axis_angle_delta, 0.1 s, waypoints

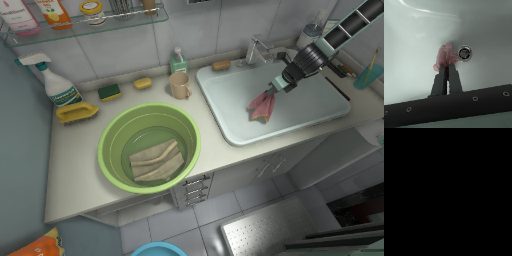R 668 0 904, 31 10 -95, 29 -96 0, 6. Camera 222 498 1511, 52 -17 -84, -31 -95 0

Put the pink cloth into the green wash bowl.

position: -0.8 2.7 5.7; rotation: -0.14 0.09 0.99 2.4; gripper: 0.4
